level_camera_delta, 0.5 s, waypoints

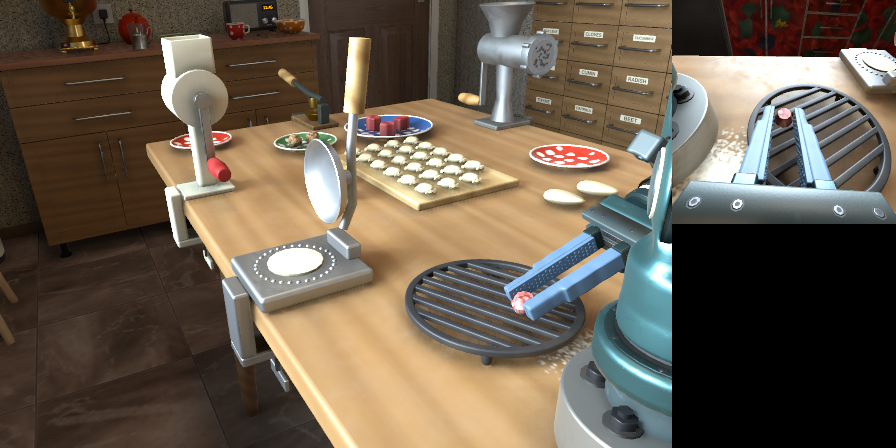R 169 288 454, -87 42 -25, -28 0 96, 21. Camera 332, -2 41 91, 100 5 0

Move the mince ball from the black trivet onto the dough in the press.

R372481565501567504499
